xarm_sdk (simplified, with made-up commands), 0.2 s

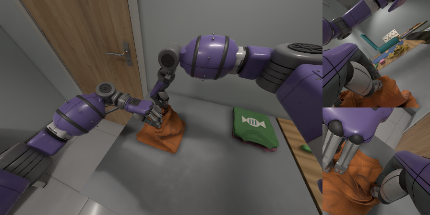R 503 -102 923, -23 -38 -90, 46 77 -45, 0, tips 16 46 122, 16 57 126, 4 53 124, -12 50 121. L 414 -42 923, -31 -52 -80, 41 69 -60, 0, tips 17 -45 122, 19 -60 126, 5 -56 125, -13 -51 122. Base. Head -11 47. Camera 174 -16 1283, 67 -14 -73, -20 -98 0
right.set_servo_cartesian([503.3, -102.0, 923.1, -153.5, -0.1, 149.1])
right.set_gripper_position(0)
right.move_thumb(16.4, 46.1, 121.7)
right.move_index(16.4, 57.5, 125.7)
right.move_middle(4.5, 52.9, 124.0)
right.move_ring(-12.3, 49.8, 121.4)
left.set_servo_cartesian([414.0, -42.1, 923.3, -143.1, 0.1, 149.1])
left.set_gripper_position(0)
left.move_thumb(16.7, -44.7, 122.0)
left.move_index(19.2, -59.8, 126.2)
left.move_middle(4.5, -56.0, 125.1)
left.move_ring(-12.9, -51.1, 121.7)
base.move(0.0, 0.0, 0.0)
head.move(-11.4, 47.0)

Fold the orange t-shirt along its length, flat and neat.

right.set_servo_cartesian([509.5, -91.6, 912.6, -151.7, 0.0, 149.2])
right.move_thumb(19.0, 69.5, 109.0)
right.move_index(19.3, 37.1, 116.9)
right.move_middle(4.9, 45.9, 120.6)
right.move_ring(-12.3, 50.1, 121.4)
left.set_servo_cartesian([421.2, -28.9, 911.9, -140.7, -0.1, 149.2])
left.move_thumb(19.4, -67.5, 109.6)
left.move_index(19.8, -38.5, 116.9)
left.move_middle(4.9, -47.1, 120.8)
left.move_ring(-12.9, -51.0, 121.7)
base.move(-0.1, 0.0, 0.0)
head.move(-11.3, 47.0)
